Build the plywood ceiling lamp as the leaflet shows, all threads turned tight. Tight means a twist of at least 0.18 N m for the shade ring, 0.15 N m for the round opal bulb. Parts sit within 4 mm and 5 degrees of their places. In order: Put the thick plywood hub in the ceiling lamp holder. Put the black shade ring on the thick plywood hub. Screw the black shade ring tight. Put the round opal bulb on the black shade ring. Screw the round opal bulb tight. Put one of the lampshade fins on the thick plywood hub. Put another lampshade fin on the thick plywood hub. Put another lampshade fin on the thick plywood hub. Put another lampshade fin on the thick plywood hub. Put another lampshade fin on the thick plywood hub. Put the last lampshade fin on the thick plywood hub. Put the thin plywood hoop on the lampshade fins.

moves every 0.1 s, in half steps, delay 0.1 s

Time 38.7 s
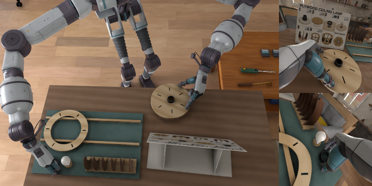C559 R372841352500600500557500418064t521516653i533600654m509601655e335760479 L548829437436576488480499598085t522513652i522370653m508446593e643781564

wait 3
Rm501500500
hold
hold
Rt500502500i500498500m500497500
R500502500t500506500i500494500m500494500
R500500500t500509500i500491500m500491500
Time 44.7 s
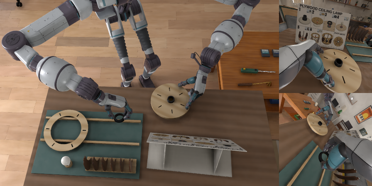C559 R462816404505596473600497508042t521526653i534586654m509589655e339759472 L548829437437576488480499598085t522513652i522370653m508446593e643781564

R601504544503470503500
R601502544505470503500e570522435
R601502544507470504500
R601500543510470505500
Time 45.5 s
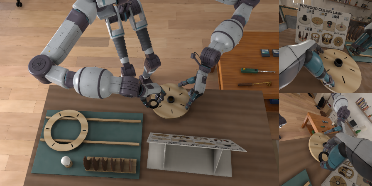C559 R506818424507599488586500552042t521526653i533587655m510589655e375770444 L547829437437576488480499598085t522513652i522370653m508446593e643781564

R583510540514476510500t502521496i499491498m499487495e609514459
R568510532511480509500e591512470 L500498500
R546514521506486505500t502522496 L499490502
R526516515502490501500m500486495 L495486506499500498500
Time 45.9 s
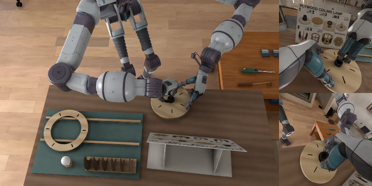C559 R524819432501600499574500567042t521526653i534586654m509589655e398773434 L548828437436576488480499598085t522513652i522370653m508446593e643781564

R511510507 L497494503
Rt501515498i499494499m500489497 L498510501
hold
Rm499490497
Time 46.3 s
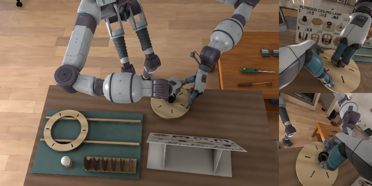C559 R527822434500600500571500570042t521525653i534586654m510589655e403775433 L547828438437577488480500598085t522513652i522370653m508446593e643781564

Ri499495499
Rt502514497
hold
Rm500491497
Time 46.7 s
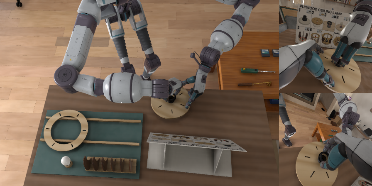C559 R527822434500600500571500570042t521525654i533587655m509589655e403775433 L547828437437577488480500598085t522513652i522370653m508446593e643781564

Rt501514498
Rt501515498i499494499m500490497
Rt501516497
Rm500490496
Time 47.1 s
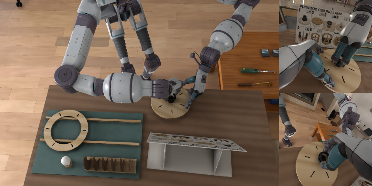C559 R527822434500600500571500570042t522525653i533587655m509589655e403775433 L547828437437577488480500598085t522513652i522370653m508446593e643781564

Rt500516497
Rt500515497
hold
hold
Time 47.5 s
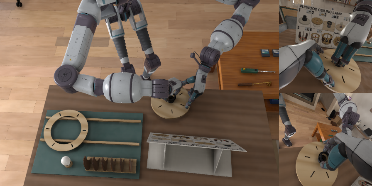C559 R527822434500600500571500570042t521525653i533587655m509589655e403775433 L547828437437577488480500598085t522513652i522370653m508446593e643781564

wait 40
R502510501
R502518501
R502520499
R503514497
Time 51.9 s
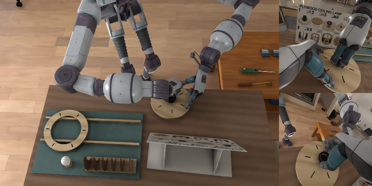C559 R528824435500600500571500570042t521525653i533587655m509589655e403776433 L547828438437577488480500598085t522513652i522370653m508446593e643781564

R504510499
R502506499
R500506500
R498506501
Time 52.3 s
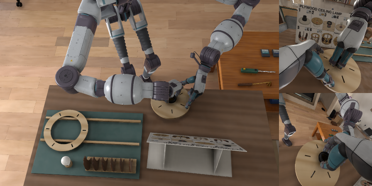C559 R528826434500600500571500570042t521525653i533587655m509589655e404777433 L547828437437577488480500598085t522513652i522370653m508446593e643781564

hold
R499502498
hold
hold
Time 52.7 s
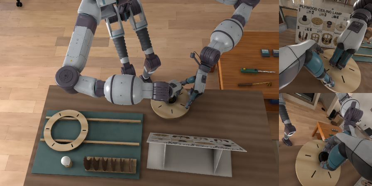C559 R528827434500600500571500570042t521525653i533587655m509589655e403777434 L547828437437577488480500598085t522513652i522370653m508446593e643781564

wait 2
R500502500
R500506500500502500500t501512498i500495499m500490497
R501506502500518500500t501511498m500491497
R501502502500538500500t501510499i500496499e467492508
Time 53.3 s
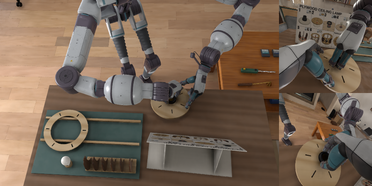C559 R528828434500600500575500566042t521524653i534586655m510589655e402778434 L547828437437577488480500598085t522513652i522370653m508446593e643781564

R500502500500558500500t501512498
R500502500500574500500t502515498
R500502500499578498500i499496499e450484513
R500502500499576498500e460498514
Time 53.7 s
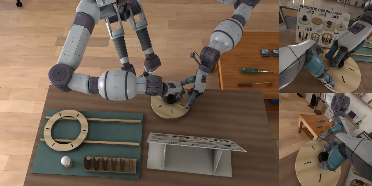C559 R528828434499600500596500529043t521524653i534586654m510589654e395776436 L547828438437577488480500598085t522513652i522370653m508446593e643781564

R500502500499576498500t501514498
R502502499499576498500
R502502499498574501500 L500502500
R502502499498578501500
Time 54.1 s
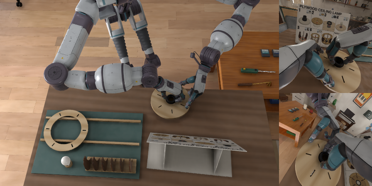C559 R529828434500600501595500468042t521525653i533586654m510589655e390777438 L547828438437577488480500598085t522513652i522370653m508446593e643781564

R502502499498584501500
R502502499500584500500
R502502499498582501500e560528486
R502502499498572501500
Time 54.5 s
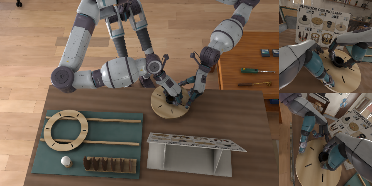C559 R529828434501600501565500424042t521525653i533586654m510589655e395783437 L547828437437577488480500598085t522513652i522370653m508446593e643781564

R502502499498554501500
R502500499499536502500
Rt503513498
hold
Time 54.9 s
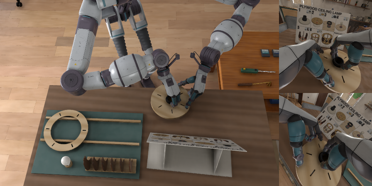C559 R529828434501600500534500406042t520525653i533586654m509589655e406787436 L547828437437577488480500598085t522513652i522370653m508446593e643781564

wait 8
R500500500t502512498
R500498500t501505499i500498500m500496499
R499496502t500499500i500501500m500501500
R499494502
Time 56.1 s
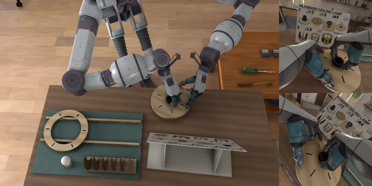C559 R529828434500600500534500406044t521524653i534587655m510589655e407787435 L547829437437577488480500598085t522513652i522370653m508446593e643781564

R497492503t500499500m500501500
R497492503500498500500t500499500i500501500m500501500
R499496502500482500500t500498500i500501500m500502500e479486500
R499500502500460500500t500495500i500506500m500506500
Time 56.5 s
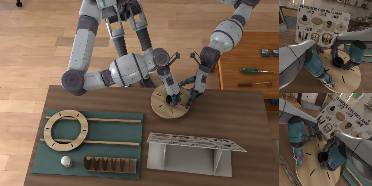C559 R529827434500600500536500407047t521523653i534589655m510591655e407787435 L547828437437577488480500598085t522513652i522370653m508446593e643781564

R498500501500438500500i500509500m500507500
R498500499502422499500m500504500e429470513
R498500499502414499500t500499500i500503500
R498500499501414498500
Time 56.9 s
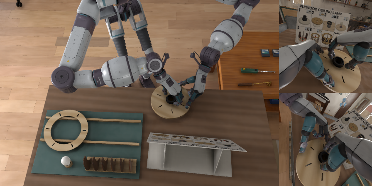C559 R528827434499600499576501435058t521519653i534598655m510597655e396782437 L547828437437577488480500598085t522513652i522370653m508446593e643781564

R499500498501418498500i500499500
R499500498503424497500e480460498
R499500498504428499500
R499498496502430499500t501501500
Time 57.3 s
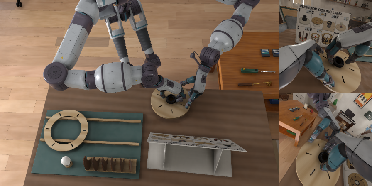C559 R528827434499600499599500488058t521519653i534597655m510597655e389775438 L547829437437577488480500598085t522513652i522370653m508446593e643781564

R501500498502428499500
R501500498502426499500e538500486
R501500498502422501500e553496482
R501500498502416501500
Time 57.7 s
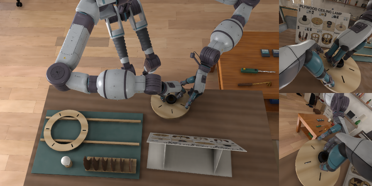C559 R528827434500600499591500541057t521519653i534597655m510597655e394773436 L547828437437577488480500598085t522513652i522370653m508446593e643781564

R502500499502410501500e579504478
R502502499502406501500
R504500499501404504500
R504500501499404504500e605492483
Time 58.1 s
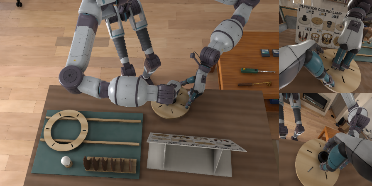C559 R528827433502600500546499589057t522519653i534597655m510597655e409774431 L547829437437577488480500598085t522513652i522370653m508446593e643781564

R504498501499410504500
R502498499499422504500
R502500499499440504500e563486495
R500500500499456502500
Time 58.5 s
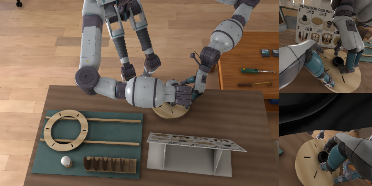C559 R528827433501600500486500599057t522519653i534597655m510597655e428773429 L547828438437577488480500598085t522513652i522370653m508446593e643781564

R501500502499476502500
hold
hold
hold
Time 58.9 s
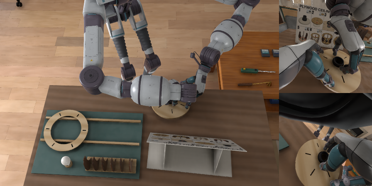C559 R528827433500600500471500596057t522519653i534597655m510597655e433772429 L547828437437577488480500598085t522513652i522370653m508446593e643781564

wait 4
Rm500499500
R499500498500498500500t500504500i500496500m500495500e499490498
R499502498t500505500i500493500m500494500e501484498
R499504498t500505500i500495500m500494500e497478497
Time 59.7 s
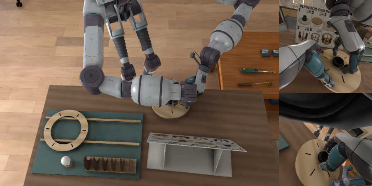C559 R528827433500600500471500596053t522521653i534595655m510594655e434770428 L547829437437577488480500598085t522513652i522370653m508446593e643781564

Rt500504500i500495500m500494500e497478497
Rt500504500i500499500m500499500
Rt500504500
R500502500t500504499i500497499m499496498
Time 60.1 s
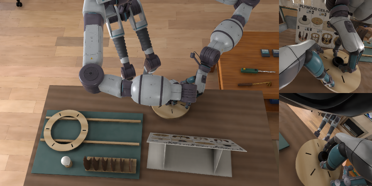C559 R528827433500600500471500596045t522525654i534590655m510591655e434767428 L547828438437577488480500598085t522513652i522370653m508446593e643781564

R500502500500504500500t501513497i499492498m499490497
R500502500500520500500t501522495i499488498m499486496
R499500498500540500500
R499500498500562500500t501522495i499489498m500486496
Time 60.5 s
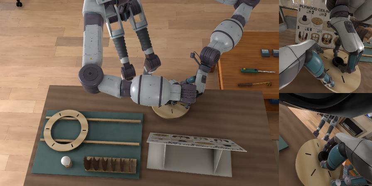C559 R528828433500600500477500597042t522527653i534589654m509590655e432768428 L547828438437577488480500598085t522513652i522370653m508446593e643781564

R498502501499580498500t502521495
R498502501499590498500t502519496i499491498m500487496
R498500501501594498500t502517496m499488496
R498502501501596498500t502516497i498492499m499489497e397500519
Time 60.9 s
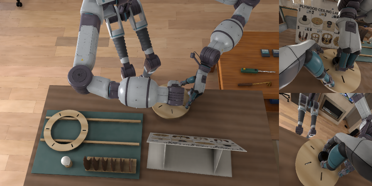C559 R528828433499600500539501592042t521527653i534588654m509590655e413772430 L547828437437577488480500598085t522513652i522370653m508446593e643781564

R498502501499596496500i498493499
R498500501499590496500t502515497
R498500501499582498500m500490497e428478518
R498502501499576498500
